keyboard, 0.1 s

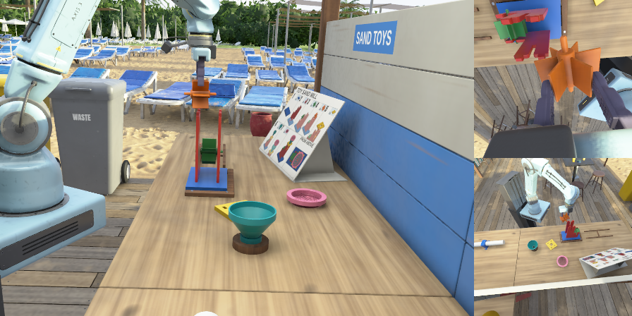R -99 114 1210, 1 100 -1, 16 -1 -99, 43. Base. Camera 439, 1 27 96, 100 -4 0

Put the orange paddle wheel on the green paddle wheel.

> d5 w19 e2 x10
